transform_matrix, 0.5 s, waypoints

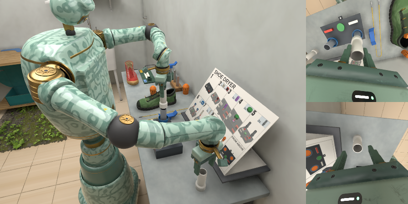R 578 -277 139, -1 1 -100, -82 -58 0, 66. L 407 78 262, 0 0 -100, 20 98 0, 34. Base. Camera 443 -743 772, -9 82 -57, 100 8 -5
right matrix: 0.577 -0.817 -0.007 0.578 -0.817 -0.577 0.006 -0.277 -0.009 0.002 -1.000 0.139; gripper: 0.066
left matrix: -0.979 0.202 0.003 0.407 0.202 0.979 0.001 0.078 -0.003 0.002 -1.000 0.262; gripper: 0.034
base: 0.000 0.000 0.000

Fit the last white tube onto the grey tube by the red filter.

right matrix: 0.578 -0.816 -0.005 0.577 -0.816 -0.578 0.007 -0.276 -0.008 0.000 -1.000 0.140
left matrix: -0.979 0.203 0.005 0.407 0.203 0.979 -0.002 0.079 -0.005 0.000 -1.000 0.259; gripper: 0.024
